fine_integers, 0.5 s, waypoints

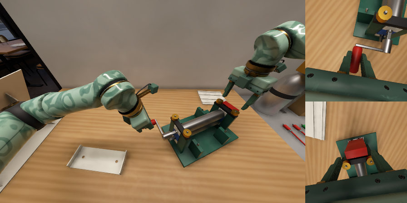R 514 -331 172, 0 0 -100, -91 -41 0, 74. L 436 18 117, 22 -35 -91, -92 -40 -7, 23. Base. Head 1 42. Camera 199 1 448, 74 1 -67, 1 -100 0
51413,-33108,17216,-26346,17091,-75,7369,43560,1801,11743,24233,-16201,5759,2319,0,0,0,122,7374

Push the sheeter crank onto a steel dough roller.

51407,-33088,17230,-26338,17086,-82,7369,43572,1539,11814,24197,-16205,5782,1471,-1,-19,-3,113,7375
